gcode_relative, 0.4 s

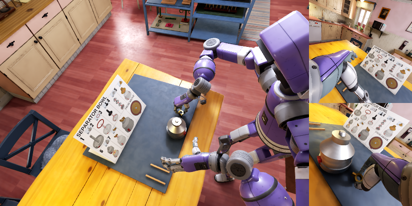R 444 -118 970, 0 13 -99, 100 -2 0, 15, tips 15 24 124, 16 64 126, 7 44 67, -10 42 60. L 490 178 1208, 38 -70 -60, -88 -48 0, 96, tips 15 29 114, 21 -125 111, 4 -125 113, -13 -123 111. Base. Camera 536 397 1874, 6 -55 -84, -100 2 -8

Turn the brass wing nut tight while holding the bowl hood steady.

T1 G91 G1 X3.1 Y7.6 Z46.9 A-0.1 B-0.2 C16.5 S0.0
T1 M100 (thumb) 0.0 0.7 -1.0
T1 M100 (middle) 0.1 0.6 -1.2
T1 M100 (ring) 0.0 1.0 -2.3
T2 G91 G1 X-8.7 Y-55.1 Z-63.6 A-3.8 B-1.9 C-5.0 S96.0
T2 M100 (thumb) 0.0 -1.1 0.4
T2 M100 (index) 0.0 6.6 5.9
T2 M100 (middle) 0.0 6.1 5.4
T2 M100 (ring) 0.0 1.5 1.9
